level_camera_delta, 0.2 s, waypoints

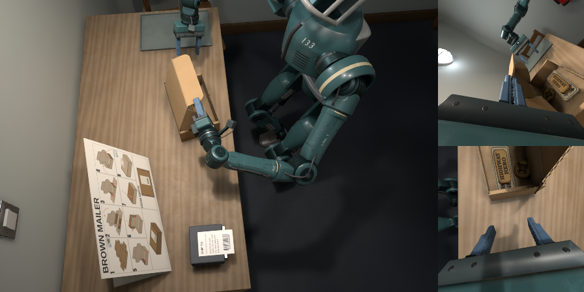R -129 1108 911, -11 91 -40, -92 -25 -30, 69. L -76 996 609, -31 0 95, 23 97 7, 2. Base. Camera 2083, 0 91 41, 100 0 0

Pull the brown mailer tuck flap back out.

R500500500500500500500 L482489494506499483499
